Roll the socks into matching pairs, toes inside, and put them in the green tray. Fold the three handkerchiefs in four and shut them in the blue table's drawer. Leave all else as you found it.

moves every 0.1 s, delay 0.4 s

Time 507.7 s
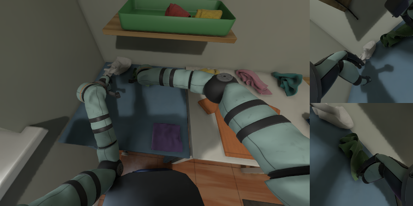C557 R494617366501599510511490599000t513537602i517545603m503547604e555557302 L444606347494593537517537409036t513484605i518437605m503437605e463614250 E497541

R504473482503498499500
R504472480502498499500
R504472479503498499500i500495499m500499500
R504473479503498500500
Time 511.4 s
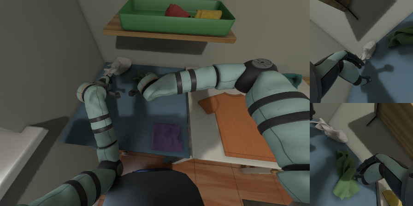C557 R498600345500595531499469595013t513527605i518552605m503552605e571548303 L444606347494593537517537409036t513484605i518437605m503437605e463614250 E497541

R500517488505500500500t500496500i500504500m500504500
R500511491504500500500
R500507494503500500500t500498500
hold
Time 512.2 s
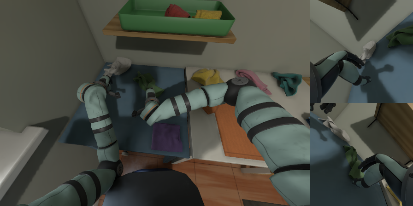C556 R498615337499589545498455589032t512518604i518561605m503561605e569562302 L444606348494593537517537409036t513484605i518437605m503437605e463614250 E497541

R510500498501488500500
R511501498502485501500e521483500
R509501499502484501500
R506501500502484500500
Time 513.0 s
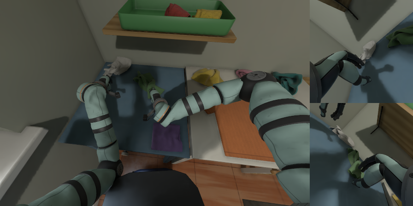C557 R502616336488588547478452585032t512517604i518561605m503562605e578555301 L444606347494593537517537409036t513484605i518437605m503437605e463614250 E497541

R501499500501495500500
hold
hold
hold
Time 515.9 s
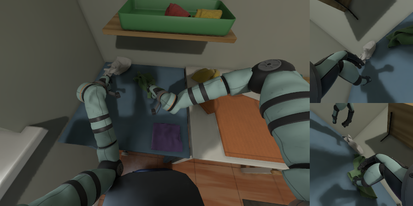C557 R498618344477589539455455577024t513521604i518557605m503559605e579546302 L444606347494593537517537409036t513484605i518437605m503437605e463614250 E497541

Rt501506498i500494499m500497500
R501499498t501507498i500493498m500497500
R501499497t501508498i500492498m500497500
R501499497t501509497i500491497m500497499
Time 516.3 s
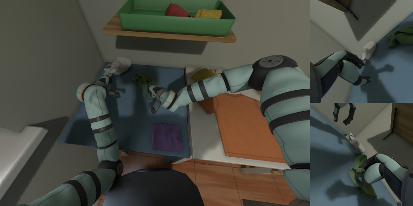C557 R499618344480591535454459579000t514538600i517548603m503550603e578544302 L444606347494593537517537409036t513484605i518437605m503437605e463614250 E497541

R501499497m500497500
Rt501510496i499490496m500497499
R501499498m500497500
R501499498i499490496
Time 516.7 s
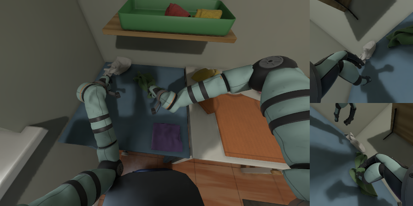C557 R499619343480591535454459579000t514538601i518547604m503547603e578544302 L444606347494593537517537409036t513484605i518437605m503437605e463614250 E497541

Ri499489496m500497499
R500499498t501510496
Rt501511495
Ri499489496m501497499
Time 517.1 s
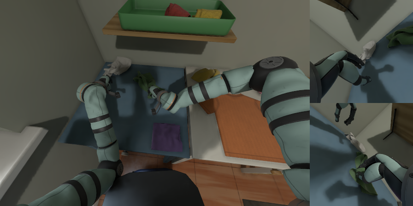C557 R499619343480591535454459579000t514539601i518547604m503546603e579545302 L444606347494593537517537409036t513484605i518437605m503437605e463614250 E497541

R500498499i499488495
hold
Rt501512495m500496499
R500495499e505506497 L500495499e492498500
R499488499e517520490 L500487499501500500500e478494499
R499478499501500500500i499488495e522527481 L500478498e468485498
R501473499t501512494m500496498e519525476 L500473498e465478498
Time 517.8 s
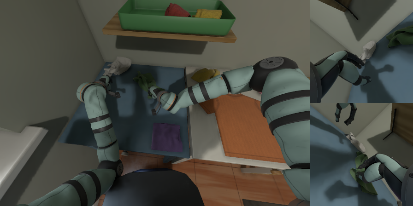C557 R499619343480591535454459579000t514539601i518546604m504545603e579545302 L444606347494593537517537409036t513484605i518437605m503437605e463614250 E497541

R501470499e514521475 L500471498e465473500
R500475499i498488495e507515477 L500475499500500500500e469473500
R500480500e501508480 L500479500e473473498
R500482499e498505481 L499481500e474473498
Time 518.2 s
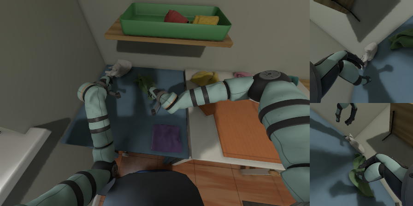C555 R499619346480591536454459579000t514539602i519546605m504545604e587559298 L444605351493592538517538409036t513484605i518437605m503437605e451615253 E497541

R500482499t502513494e497506480 L499482499e473472498
R500483499e494509478 L500483499e471470498
R500488498e491511477 L500488499e479472496
R500496499500500500500e491517480 L499496499499500500500e492484497
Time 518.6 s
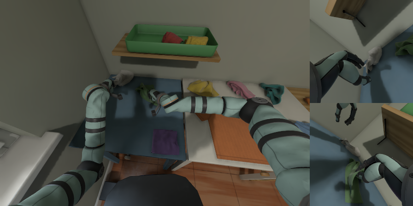C552 R499620353480591535454459579000t513539602i518546605m503544604e588575296 L443607358493592538517538409036t513484605i518437605m503437605e438615259 E497541

Re494515489 L500500499
hold
R500498500i499487494
hold
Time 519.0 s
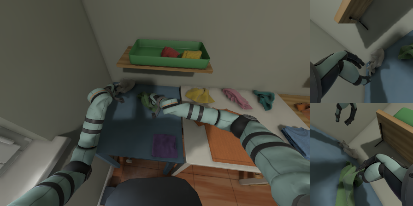C549 R498625359480591535454459579000t513539602i518546605m503545604e585591292 L443612363493592538517538409036t513484605i518437605m503437605e430615263 E497541

hold
Ri497488495
hold
Rm501496498
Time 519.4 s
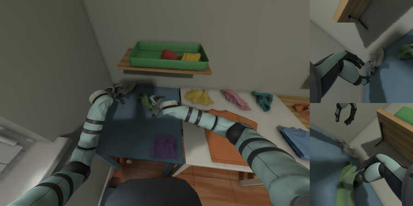C549 R498626359480592535454460579000t514539602i519545605m503545604e585593291 L443613363493593537517537409036t513484605i518437605m503437605e430615263 E497541

R500496499500501501500
R501491497
R502484495500502500500
R502477494500503500500
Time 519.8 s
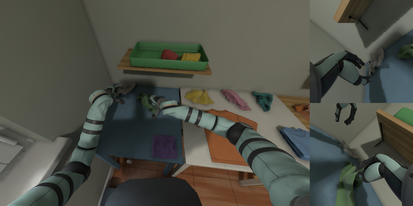C549 R498626359480591535454460579000t514539602i520545605m503544604e585593291 L443613363493593537517538409036t513484605i518437605m503437605e430615263 E497541

R503471493500504500500
R503465493500504500500
R503462492500504500500m500496498e502488507
R504460491500505500500e500487508
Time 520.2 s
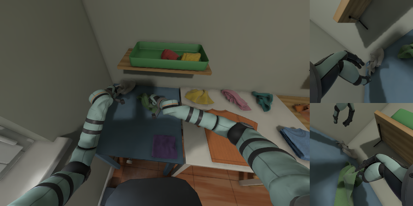C549 R499621357480591535456459580000t514539602i520545605m504544604e586592292 L443612363493593537517538409036t513484605i518437605m503437605e430615263 E497541

R504461491500506500500e498489508
R504463492500505500500
R504465494500505500500
R503467495500505500500
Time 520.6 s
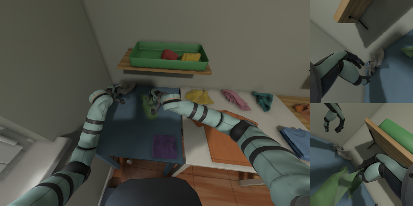C549 R500607354482591537461459583000t514539602i520545605m504544604e587588294 L443613363493593537517538409036t513484605i518437605m503437605e430615263 E497541

R503467494500505500500
R504466494500505500500
R504466494500506499500
R505466494501506499500e491483510
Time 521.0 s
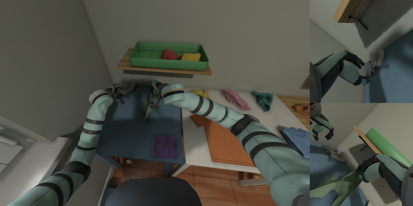C549 R502593352484591538467459585000t514539602i520545605m504544604e586584296 L443612363493593537517538409036t513484605i518437605m503437605e430615263 E497541

R504467495501506500500
R504468495500505500500
R504471495500505500500
R503475496500504500500
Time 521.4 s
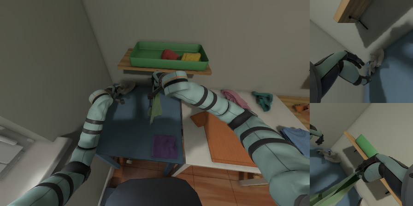C549 R504577350488591539475459588000t514539602i520545605m504544604e581578301 L443612363493593537517538409036t513484605i518437605m503437605e430615263 E497541

R503480497500503499500
R502486497500503499500
R501492498
hold
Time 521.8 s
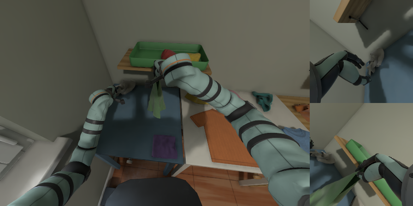C549 R506564348491591540482459589000t514539602i520545605m504544604e578572304 L443613363493593537517538409036t513484605i518437605m503437605e430615263 E497541

hold
hold
hold
hold
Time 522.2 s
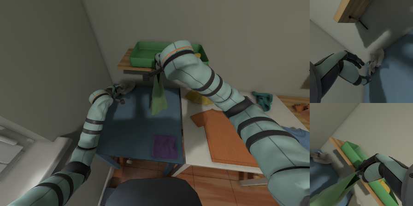C549 R507560348493591540484459590000t514539602i520545605m504544604e576570305 L443613363493593537517538409036t513484605i518437605m503437605e430615263 E497541

hold
hold
hold
hold
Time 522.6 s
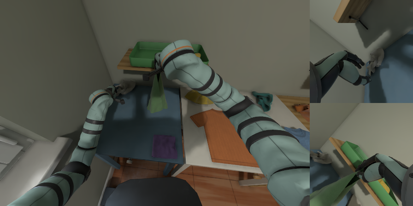C549 R507560348493591540484459590000t514539602i520545605m504544604e576570305 L443613363493593537517538409036t513484605i518437605m503437605e430615263 E497541

hold
hold
hold
hold
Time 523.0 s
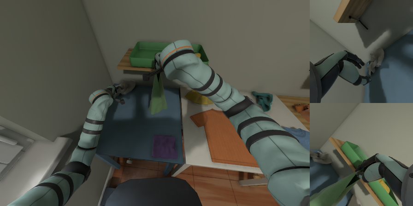C549 R507560348493591540484459590000t514539602i520545605m504544604e576570305 L443613363493593537517538409036t513484605i518437605m503437605e430615263 E497541

hold
hold
hold
hold
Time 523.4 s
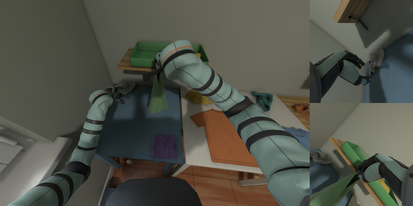C549 R507560348493591540484459590000t514539602i520545605m504544604e576570305 L443613363493593537517538409036t513484605i518437605m503437605e430615263 E497541

hold
hold
hold
hold
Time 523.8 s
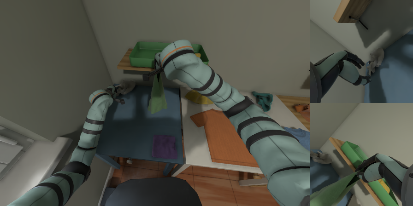C549 R507560348493591540484459590000t514539602i520545605m504544604e576570305 L443613363493593537517538409036t513484605i518437605m503437605e430615263 E497541

hold
hold
hold
hold
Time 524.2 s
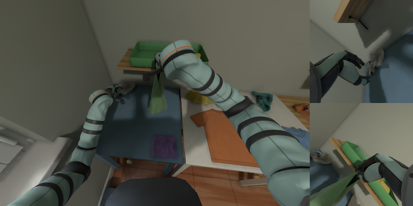C549 R507560348493591540484459590000t514539602i520545605m504544604e576570305 L443613363493593537517538409036t513484605i518437605m503437605e430615263 E497541

hold
hold
hold
hold
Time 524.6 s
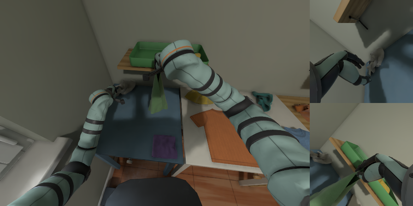C549 R507560348493591540484459590000t514539602i520545605m504544604e576570305 L443613363493593537517538409036t513484605i518437605m503437605e430615263 E497541

hold
hold
hold
hold
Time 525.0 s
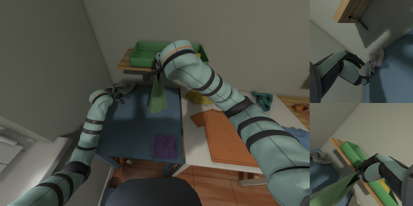C549 R507560348493591540484459590000t514539602i520545605m504544604e576570305 L443613363493593537517538409036t513484605i518437605m503437605e430615263 E497541

hold
hold
hold
hold
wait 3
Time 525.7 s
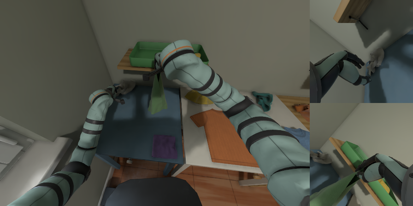C549 R507560348493591540484459590000t514539602i520545605m504544604e576570305 L443613363493593537517538409036t513484605i518437605m503437605e430615263 E497541

hold
hold
hold
hold
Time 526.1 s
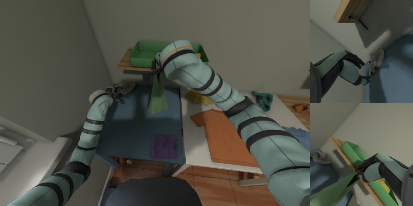C549 R507560348493591540484459590000t514539602i520545605m504544604e576570305 L443613363493593537517538409036t513484605i518437605m503437605e430615263 E497541

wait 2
R501498499500502502500
R501498500499504505500
R501499500499507507500
R501499501500510509500
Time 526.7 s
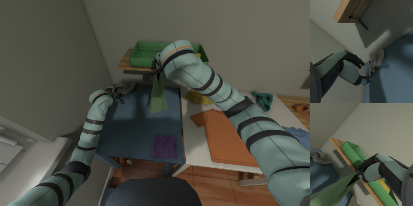C549 R507560348493591540484459590000t514539602i520545605m504544604e576570305 L443613363493593537517538409036t513484605i518437605m503437605e430615263 E497541

R501499502500512511500
R501499501501513512500
R501499501502513512500
R501500501502513511500e492508498
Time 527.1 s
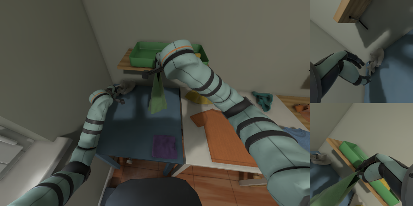C549 R507560348488591540495459591000t514539602i520545605m504544604e574572305 L443613363493593537517538409036t513484605i518437605m503437605e430615263 E497541

R502500501502513509500
R501499501503512508500
R500499501504512507500
R500500501504512507500
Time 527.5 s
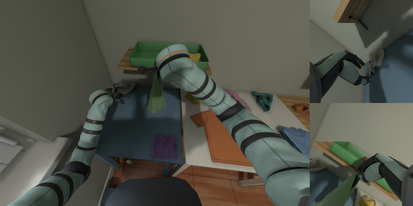C549 R507560350480587544520459589000t514539602i520545605m504544604e570576304 L443613363493593537517538409036t513484605i518437605m503437605e430615263 E497541

R500500500504512506500
R500499500504512506500
R501499501504512506500e480512493
R501499501504512505500
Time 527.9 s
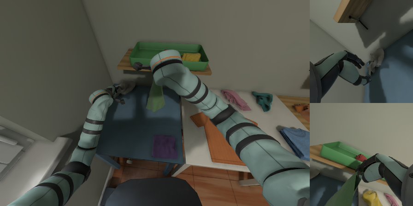C549 R507560351479583552541459582000t514539602i520545605m504544603e564581303 L443613363493593537517538409036t513484605i518437605m503437605e430615263 E497541

R500500500505513505500
R500500501507515505500e479510492
R500500502507516505500
R499500502507516505500e477508489
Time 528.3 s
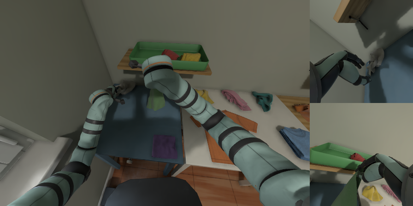C549 R508560352481578559557460572000t514539602i520545605m504544603e558585300 L443613363493593537517538409036t513484605i518437605m503437605e430615263 E497541

R499499501507515504500
R500500500507513503500e483504492
R501500500506510502500
R501499500504507501500
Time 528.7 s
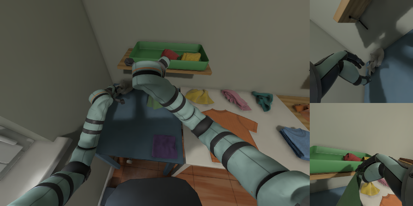C549 R508560354490571570576460551000t514539602i520545605m504544603e545590295 L443612363493593537517538409036t513484605i518437605m503437605e430615263 E497541

R501499500
hold
hold
R501498499500500501500
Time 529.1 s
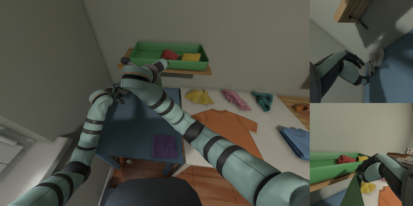C549 R508561354500564576585460534000t514540602i520545605m504544603e541591293 L443612363493593537517538409036t513484605i518437605m503437605e430615263 E497541

hold
hold
hold
hold
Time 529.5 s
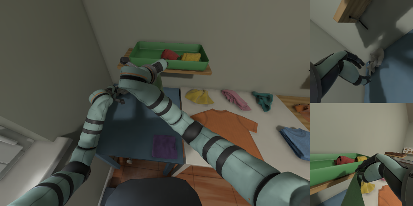C549 R508561355502563577586459531000t514540602i520545605m504544603e540591292 L443612363493593537517538409036t513484605i518437605m503437605e430615263 E497541

hold
hold
hold
hold
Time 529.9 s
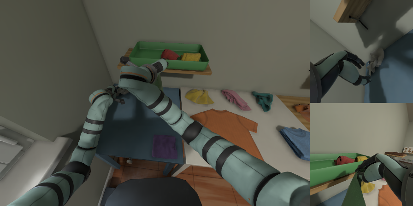C549 R508561355501563577586460531000t514540602i520545605m504544603e539591292 L443612363493593537517538409036t513484605i518437605m503437605e430615263 E497541

hold
hold
hold
hold
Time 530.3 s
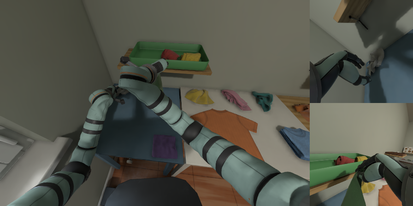C549 R508561355501563577586460531000t514540602i520545605m504544603e540591292 L443612363493593537517538409036t513484605i518437605m503437605e430615263 E497541

hold
hold
L503498497500500498500
L505499494499499496500i500501500e498500499
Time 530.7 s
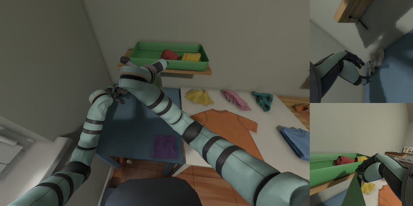C549 R508561355501563577586460531000t514540602i520545605m504544603e540591292 L443612363493593537517538409036t513484605i518437605m503437605e430615263 E497541

L509499491499497493500e496500498
L512499488499495490500t500499500e498502496
L515499484500494488500m500501500e502504493
L518500482500494487500m501500500e504506491
L520500481500493485500m500501500e502505490
L521501480501492484500m500499500e501505489
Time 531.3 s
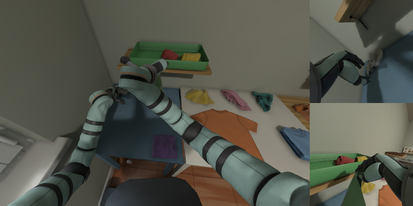C549 R508561355501563577586460531000t514540602i520545605m504544603e540591292 L446613360500593536523535409035t513484605i518437605m503437605e430616261 E497541

L520501481502491484500t500495500i500503500m500501500e502506488
L520502481502491485500t500499500i500501500e504506487
L520501483502492486500t500496500i500503500m500502500e504505488
L520501485503493487500t500501500i500499500e504505489
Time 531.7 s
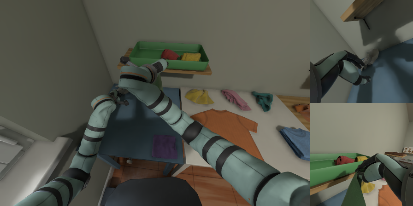C549 R508561355501563577586460531000t514540602i520545605m504544603e539591292 L454613353516592537539529413034t513484605i518438605m504437605e431619256 E497541

L520502486503493487500e504505489
L521502485504492487500i500499500e505505489
L522502485505491486500e505504487
L523503485505490486500e507504488
